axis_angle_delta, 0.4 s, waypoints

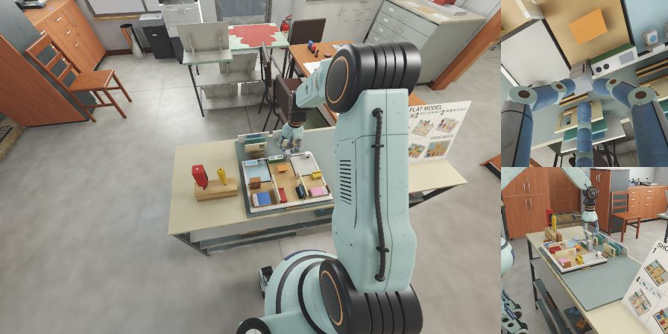R 538 -68 139, -2 0 -100, 81 58 -1, 25, tips 0 -21 146, 18 10 147, -18 10 146. Base. Camera 39 198 774, 55 -9 -83, -17 -99 0

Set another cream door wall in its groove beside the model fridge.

position: 9.3 -5.4 -1.2; rotation: 0.00 -0.01 -1.00 29.2; gripper: 2.6; index: 0.0 0.0 -0.1; middle: 0.0 0.0 0.0
